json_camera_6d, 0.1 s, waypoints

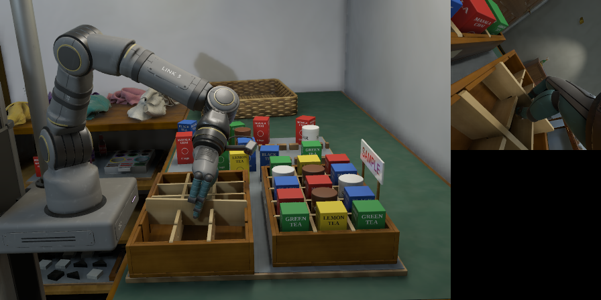R -50 107 815, -23 97 9, -10 7 -99, 0, tips 12 30 105, 13 47 106, 5 37 58. Base. Camera 415, -4 -95 -31
{"arm": {"position": [-0.050, 0.107, 0.815], "rotation": [0.968, 0.236, -0.082, -0.101, 0.069, -0.992], "gripper": 0.000, "thumb": [0.012, 0.030, 0.105], "index": [0.013, 0.047, 0.106], "middle": [0.005, 0.037, 0.058]}, "base": [0.000, 0.000, 0.000]}

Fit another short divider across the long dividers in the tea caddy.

{"arm": {"position": [-0.051, 0.128, 0.820], "rotation": [0.969, 0.235, -0.078, -0.101, 0.086, -0.991], "gripper": 0.007, "thumb": [0.013, 0.024, 0.104], "index": [0.012, 0.054, 0.106], "middle": [0.005, 0.037, 0.060]}, "base": [0.000, 0.000, 0.000]}
